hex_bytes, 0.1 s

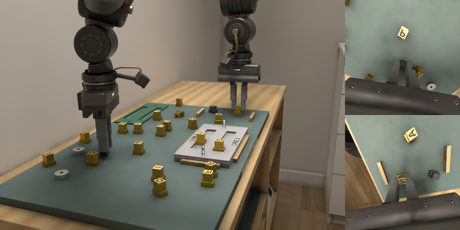R 181 261 975, 0 100 0, -93 0 36, 15. L -148 262 696, 0 100 0, -8 0 -100, 15. Base. Camera 307, -1 28 96, 100 3 0

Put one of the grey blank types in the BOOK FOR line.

8597F976B812805803FFC8577E376C7F980D773FFF800800800
